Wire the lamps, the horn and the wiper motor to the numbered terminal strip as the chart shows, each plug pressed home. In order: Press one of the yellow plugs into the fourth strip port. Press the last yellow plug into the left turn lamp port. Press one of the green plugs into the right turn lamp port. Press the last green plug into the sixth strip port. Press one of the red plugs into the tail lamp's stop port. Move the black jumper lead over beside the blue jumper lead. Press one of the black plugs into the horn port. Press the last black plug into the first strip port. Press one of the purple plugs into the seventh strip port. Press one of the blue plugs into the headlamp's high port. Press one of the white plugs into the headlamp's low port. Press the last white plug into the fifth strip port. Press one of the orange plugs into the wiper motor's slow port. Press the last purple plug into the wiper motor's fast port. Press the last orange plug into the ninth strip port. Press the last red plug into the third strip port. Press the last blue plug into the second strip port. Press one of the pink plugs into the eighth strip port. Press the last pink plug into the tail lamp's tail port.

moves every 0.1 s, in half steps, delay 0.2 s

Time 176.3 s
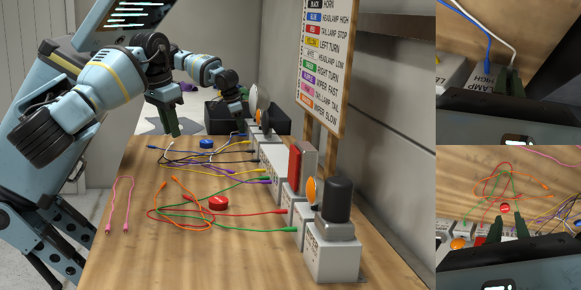C517 R474579520521597515442500582026e416566466 L526622689531595504490500599010e447554730

L496500500
hold
hold
hold
L496500500500500500510
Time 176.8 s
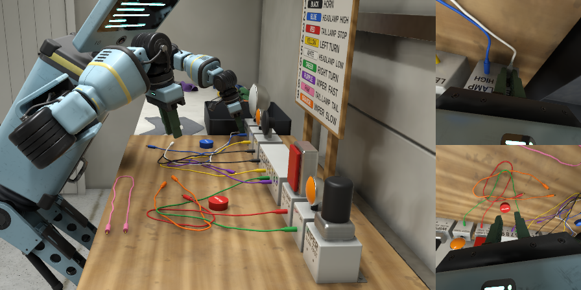C517 R475579520521597515442500582026e416566466 L526622689535594503490500599010e446554732

L496500500500500500509
hold
hold
R501500502
R498504514500498500500 L500492500
R496508531500494500500 L497482499e498484496
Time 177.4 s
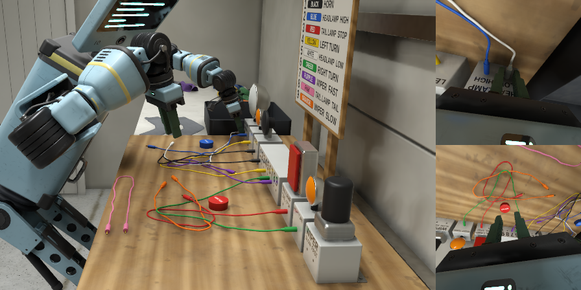C517 R475579520521597515442500582026e416566466 L525622689535594503490500599019e445554732

R493514557500490500500 L492466502500502500500
R490520581502488499500 L484452504501504502507
R488526603501484497500 L473438509499506503500
R486530617501480497500 L462424513499508503500
R485530624502480499500 L447416520501512502500e450488534
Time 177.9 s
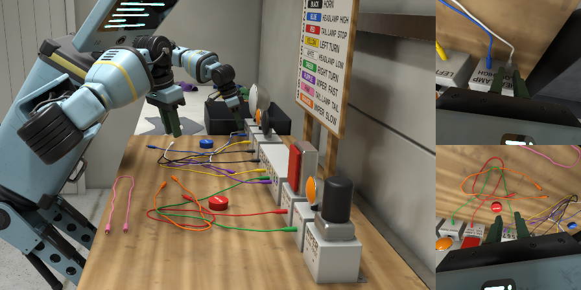C517 R474582532520597516437500578026e421563468 L523615689534594503491500600026e443550733

R486530626504480498500 L436412524501514502500e442498541
R488530625504480498500 L427416528499516503500e440514544
R485532624502480499500 L423422530500518504500e444520540
R486528626502480499500 L416434534500520504500e443528538
R486524626504480498500 L413444536500522504500e440526535
